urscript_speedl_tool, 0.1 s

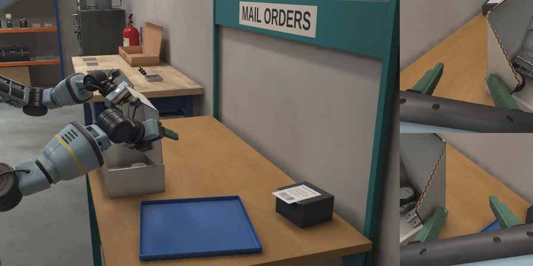R -114 428 1285, 52 44 73, 84 -42 -34, 80. L -224 425 1646, 83 45 -33, -53 42 -74, 80. Base. Camera 1421, 0 30 95, 100 1 0

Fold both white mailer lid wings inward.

speedl(in_tool([0.048, -0.028, 0.027, 0.40, -0.02, -0.50]), a=5) # right
rq_move(69) # right
speedl(in_tool([0.051, 0.025, 0.028, -0.42, 0.02, 0.53]), a=5) # left
rq_move(70) # left
set_base([0.000, 0.000, 0.00])
